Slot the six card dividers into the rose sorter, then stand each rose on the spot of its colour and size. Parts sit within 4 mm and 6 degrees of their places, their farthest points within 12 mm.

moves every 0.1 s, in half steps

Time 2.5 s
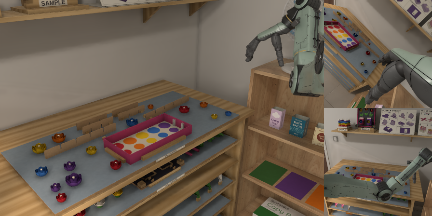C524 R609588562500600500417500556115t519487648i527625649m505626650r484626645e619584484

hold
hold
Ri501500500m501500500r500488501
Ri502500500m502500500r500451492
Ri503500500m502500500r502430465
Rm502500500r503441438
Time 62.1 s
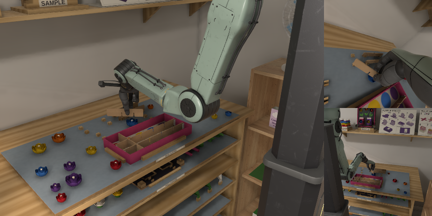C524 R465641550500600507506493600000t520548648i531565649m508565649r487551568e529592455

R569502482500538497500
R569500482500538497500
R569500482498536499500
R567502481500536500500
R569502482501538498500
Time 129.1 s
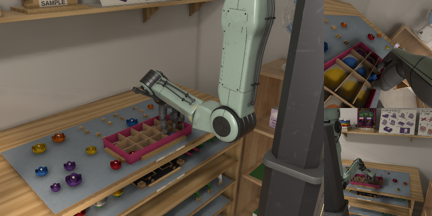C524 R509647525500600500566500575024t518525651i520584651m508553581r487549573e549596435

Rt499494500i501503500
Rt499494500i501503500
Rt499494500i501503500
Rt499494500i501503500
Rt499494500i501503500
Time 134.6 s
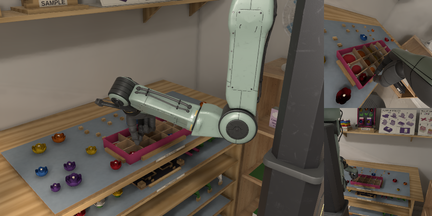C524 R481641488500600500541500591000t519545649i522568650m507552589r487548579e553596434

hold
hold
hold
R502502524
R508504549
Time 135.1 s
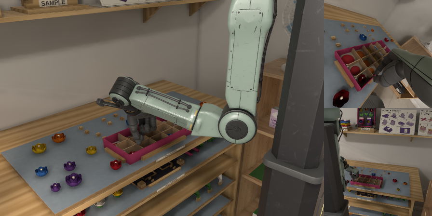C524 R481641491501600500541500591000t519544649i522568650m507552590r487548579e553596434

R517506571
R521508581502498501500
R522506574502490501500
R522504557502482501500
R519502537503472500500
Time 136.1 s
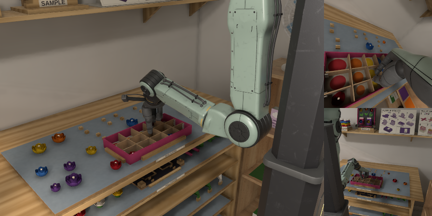C524 R489643514500600499497501600000t519544649i522568650m507552590r487549579e558595427

R512502514500464500500
R512500514502464501500
R513500512502464501500
R513502512502464501500
R513502512502462501500
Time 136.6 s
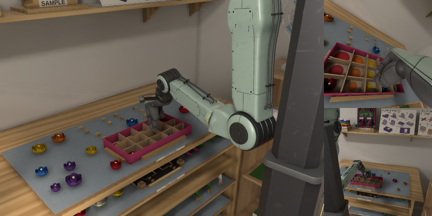C524 R493644518500600500462500593000t519544649i522568650m507552590r487549579e559595422

R512502511500462500500
R513502510500464500500
R514502511500464500500
R514502511500462500500
R514502511500462500500
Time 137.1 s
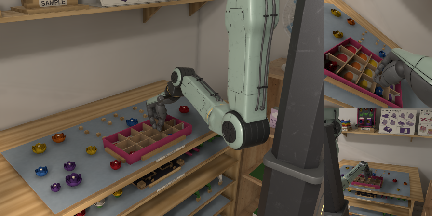C524 R496644521500600500432500573000t519544649i522568650m507552590r487549579e555595423

R514502511500462500500
R516502509500462500500
R516502509500464500500
R517502508498464499500
R516500509501462498500
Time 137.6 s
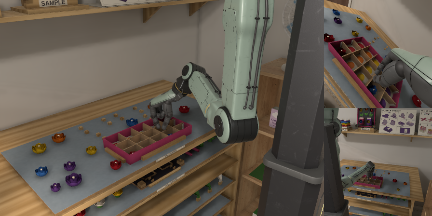C524 R501645523500600500411500545000t519544649i522568650m507552590r487548579e550596430

R517502508500462500500
R517502508498464499500
R517502508498464499500
R516502505500462500500
R516502505500462500500
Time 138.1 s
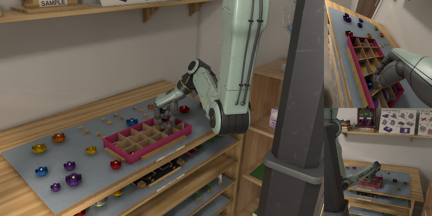C524 R505645525500600501401500510000t519544649i522568650m507552590r487548579e548596441

R516502505498464499500
R516502505498464499500
R518502503498464499500
R518500503500464500500
R518500503500462500500
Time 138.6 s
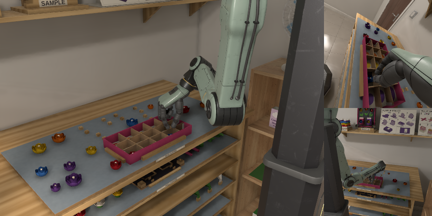C524 R510646526499600500403500475000t519544649i522568650m507552590r487548579e547594452

R516502502498466499500
R509500502498480499500
hold
hold
hold
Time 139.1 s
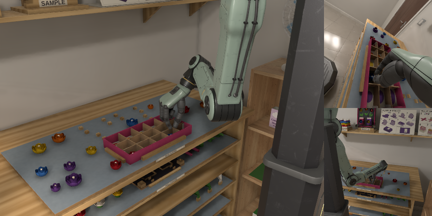C524 R512646526500600500407500463000t519544649i522568650m507552590r487548579e547593457

hold
R500516500
R500528500
R500528500
R500522500
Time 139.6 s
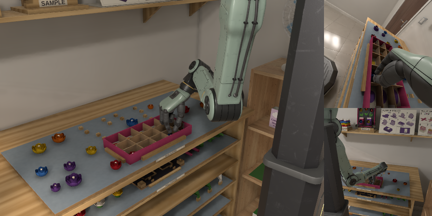C524 R511651526500600499407500463000t519544649i522568650m507552590r487548579e547593457

R500518500
R500514500
R498510499
R495508496i499501501
R494508495
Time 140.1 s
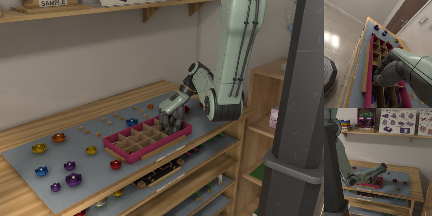C524 R511652526500600500407500463000t519545648i522565649m507552590r487548579e547593457

R494508495
R492508494i499505502
R492508494i499507502
R494508498
R497506500i499506501
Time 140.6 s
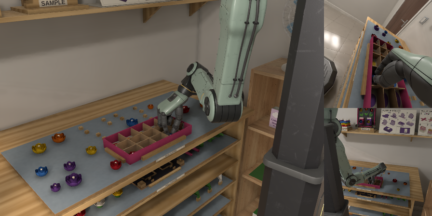C524 R509653525500600500407500463000t519544649i521569651m507552590r487548579e546594456

R497500500
R498490499
R498474499i499501500
R499460502i500498499
R495452514i500497499
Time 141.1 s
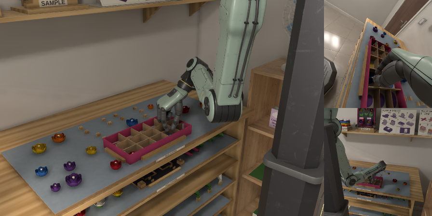C524 R509646525500600500407500463000t519544649i521569650m507552590r487548579e546594456

R491452526
R489470532i500499500
R490490530
R495500516
R499498504
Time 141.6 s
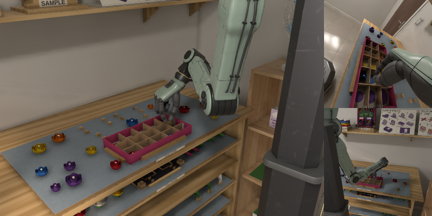C524 R507641532500600499407500463000t519544649i522568650m507552590r487548579e545592463

hold
R500500500
R503502502t500498500i500502500
R516502515500504500500t500494500i499506500
R535502529500510500500t500491500i499509500
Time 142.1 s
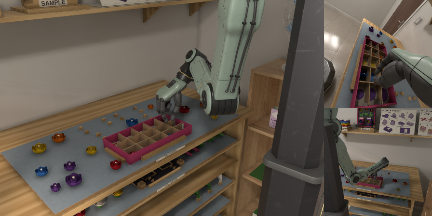C524 R509641534500600500406500465002t519541649i521571650m507552590r487548579e545592464

R553504543500516500500t500489500i498511500
R566504555500520500500t500489500i498511500
R574504561501522498500t500490500i499510500
R579504565501522498500
R580506566501522498500
